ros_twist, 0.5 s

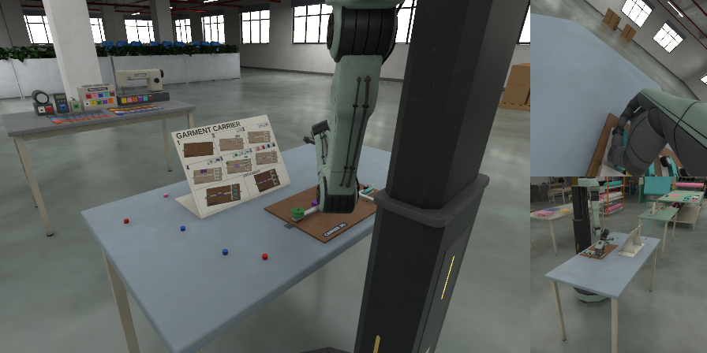R 372 -417 868, 0 -4 -100, -10 -99 4, 6, tips 22 37 128, 24 71 131, 8 53 76, -13 51 68. Base. Camera -301 604 1387, 68 -62 -40, -67 -74 0

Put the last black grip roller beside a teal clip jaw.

twist: {linear: {x: 0.000, y: 0.000, z: 0.013}, angular: {x: 0.00, y: 0.00, z: 0.00}}
gripper: {position: 0.016}
thumb: {thumb_x: 0.000, thumb_y: -0.011, thumb_z: 0.000}
index: {index_x: -0.002, index_y: 0.017, index_z: 0.000}
middle: {middle_x: 0.000, middle_y: -0.001, middle_z: 0.016}
ring: {ring_x: 0.000, ring_y: -0.003, ring_z: 0.015}
cmd_vel: {linear: {x: 0.000, y: 0.000}, angular: {z: 0.000}}
